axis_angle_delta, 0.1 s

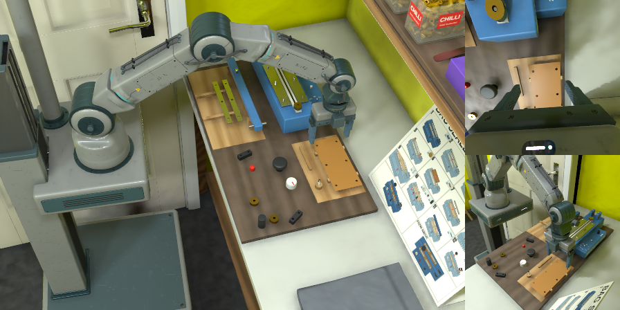R 683 -64 88, 0 0 -100, 100 8 0, 92. Camera 217 -1179 1383, 11 64 -76, 98 -17 0

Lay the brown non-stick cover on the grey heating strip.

position: 0.9 -3.9 -2.3; rotation: -0.35 -0.62 0.70 0.7
